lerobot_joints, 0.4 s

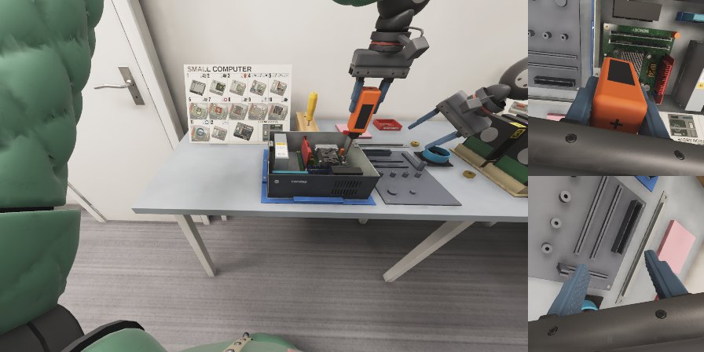R joints 99 77 -85 117 -77 70 -99, 696 -399 126, 34 40 -85, 57 64 52, 66. L joints 132 10 -109 98 130 -76 76, 629 -177 224, 0 0 -100, 1 100 0, 42. Torso joints 448. Base. Camera 141 8 395, 74 11 -66, 15 -99 0
{"right_j1.pos": 98.8, "right_j2.pos": 77.5, "right_j3.pos": -84.7, "right_j4.pos": 116.5, "right_j5.pos": -76.8, "right_j6.pos": 70.4, "right_j7.pos": -99.2, "right_grip.pos": 60, "left_j1.pos": 131.8, "left_j2.pos": 9.9, "left_j3.pos": -108.9, "left_j4.pos": 98.5, "left_j5.pos": 130.0, "left_j6.pos": -76.3, "left_j7.pos": 76.4, "left_grip.pos": 38, "t1.pos": 448.1, "forward.pos": 0.0, "left.pos": 0.0, "turn_left.pos": 0.0}

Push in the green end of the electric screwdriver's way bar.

{"right_j1.pos": 102.6, "right_j2.pos": 71.6, "right_j3.pos": -91.2, "right_j4.pos": 105.7, "right_j5.pos": -85.5, "right_j6.pos": 89.9, "right_j7.pos": -75.0, "right_grip.pos": 87, "left_j1.pos": 131.5, "left_j2.pos": 9.8, "left_j3.pos": -109.1, "left_j4.pos": 98.8, "left_j5.pos": 129.6, "left_j6.pos": -75.8, "left_j7.pos": 76.6, "left_grip.pos": 29, "t1.pos": 446.8, "forward.pos": 0.0, "left.pos": 0.0, "turn_left.pos": 0.0}
